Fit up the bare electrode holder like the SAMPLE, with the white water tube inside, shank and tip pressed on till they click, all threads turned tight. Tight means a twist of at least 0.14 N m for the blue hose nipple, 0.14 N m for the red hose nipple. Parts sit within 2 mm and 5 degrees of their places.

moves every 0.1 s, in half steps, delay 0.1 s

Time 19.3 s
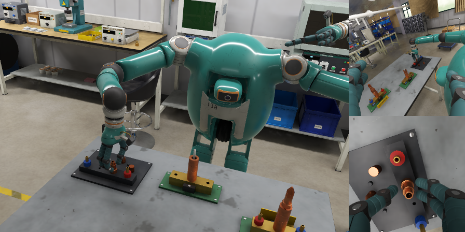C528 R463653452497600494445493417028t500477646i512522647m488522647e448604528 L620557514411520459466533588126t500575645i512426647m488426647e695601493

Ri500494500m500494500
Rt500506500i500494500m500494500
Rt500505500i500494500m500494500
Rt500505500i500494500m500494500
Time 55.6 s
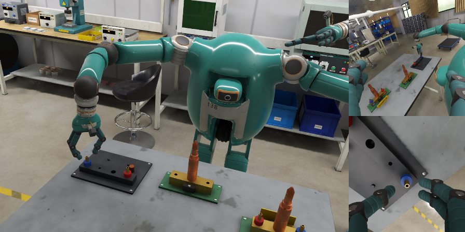C528 R439648460494600497415493448038t500472645i512527646m488527647e442586537 L620558513411520459466533588126t500575645i512426647m488426647e695601493

R500520500t500503500i500496500m500497500
R500540500t500504499i500496499m500496499
R500546500t500519494i500485496m500485496
R500538500t500504499i500497499m500497499
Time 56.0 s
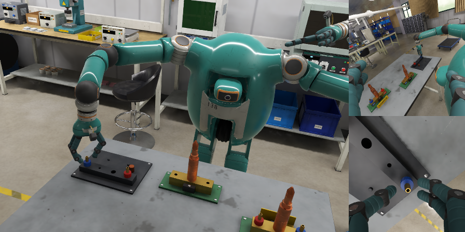C528 R439654460494600497415493448032t500475644i512524646m488524646e442588536 L620558513411520459466533588126t500575645i512426647m488426647e695601493

R500522500t500515495i500487497m500487497
Rt500491504i500506502m500506502
Rt500490504i500506502m500507502
Rt500488504i500508502m500509502
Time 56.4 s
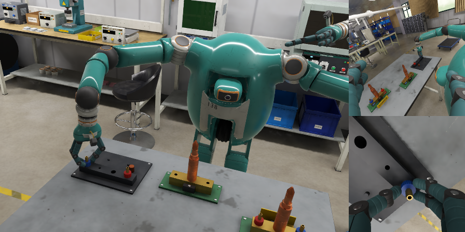C528 R439657460494600496415493448021t500481644i512519645m488519645e442590536 L620558513411520459466533588126t500575645i512426647m488426647e695601493

Rt500495501i500504501m500504501
Ri500501500m500501500
Rt500505500i500495500m500495500
R500500500
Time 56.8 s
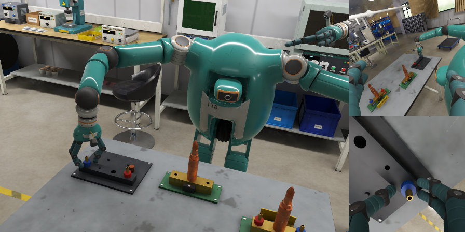C528 R439658460494600497415493448034t500473646i512524646m488525647e442591536 L620558513411520459466533588126t500575645i512426647m488426647e695601493

Rt500506500m500495500
Rt500501499i500495500m500495500
Rt500503499i500499500m500499500
Rt500514495i500492497m500492497
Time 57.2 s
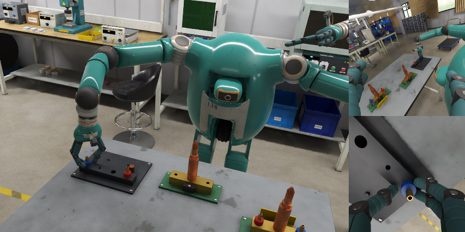C528 R439657460494600497415493448025t500477646i512519647m488519647e442591536 L620558513411520459466533588126t500575645i512426647m488426647e695601493

Rt500529487i500482492m500481492
Rt500542475i500471485m500471485
Rt500543471i500470484m500471484
Rt500540473i500473486m500475486
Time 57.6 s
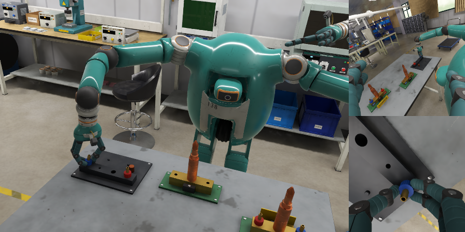C528 R439657460494600497415493447014t500483644i512514644m488512644e442590536 L620558514411520459466533588126t500575645i512426647m488426647e695601493

R501486498t500533480i500474487m500477488
R501454498t500535478i500470485m500473486
R511428497i500469484
R529418494500498500500t500531482i500472486m500476488
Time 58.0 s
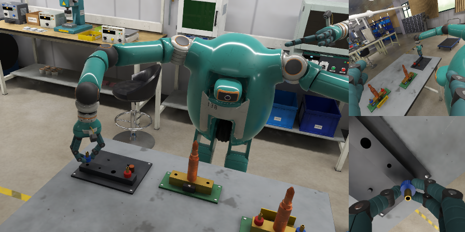C528 R440649460494600496415493448013t500484643i512515645m488513644e442587537 L620558513411520459466533588126t500575645i512426647m488426647e695601493

R553424490500494500500t500526487i500476489m500480491
R577436486500490500500t500524489i500478490m500481492e513468480
R593444482501488498500e518472471
R599448481501486498500
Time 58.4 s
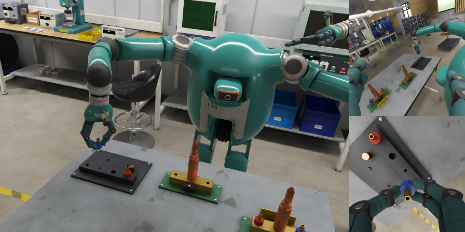C528 R452636458494600496418493443014t500483644i512515645m488513645e443582535 L620558513411520459466533588126t500575645i512426647m488426647e695601493

R599452481502488501500
R599450481500488500500t500523489i500479491m500483492
R600450482500488500500i500480491
R599450483500488500500t500522490m500484492
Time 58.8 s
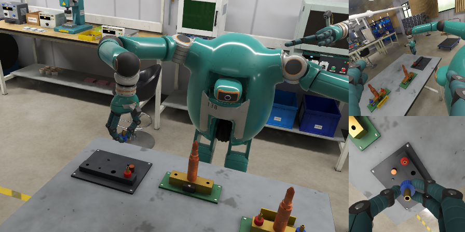C528 R473625454494600496424493436014t500483644i512515645m488513645e449577526 L620558513411520459466533588126t500575645i512426647m488426647e695601493

R598450482500488500500m500484493
R599450481501488498500t500521491i500481492
R601454480501486498500
R601458480500486500500
